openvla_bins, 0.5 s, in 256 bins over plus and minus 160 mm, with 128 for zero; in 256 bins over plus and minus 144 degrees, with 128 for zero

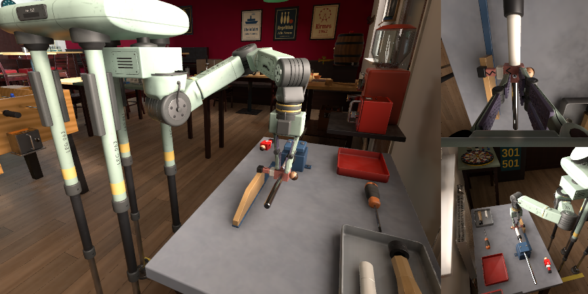R 176 47 695, 1 93 37, 90 15 -41, 16. Base. Camera 1177, -1 -93 -36

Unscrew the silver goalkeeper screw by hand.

125 126 132 128 180 148 34 128 128 128
